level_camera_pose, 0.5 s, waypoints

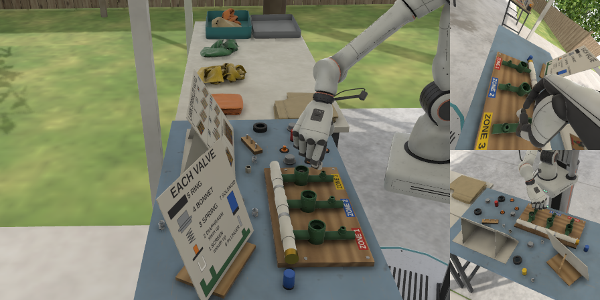R 285 765 1204, 3 100 5, -45 6 -89, 3, tips 24 48 155, 26 82 157, 9 63 94, -15 59 84, -31 58 76. Base. Camera 1723, -1 51 86, 100 1 0
R571691551503600505455506411003t500500500i500500500m500500500r500500500l500500500 B500500500

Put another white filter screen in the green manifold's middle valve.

R560691526503600509464510407000t501505498i501496498l501500501
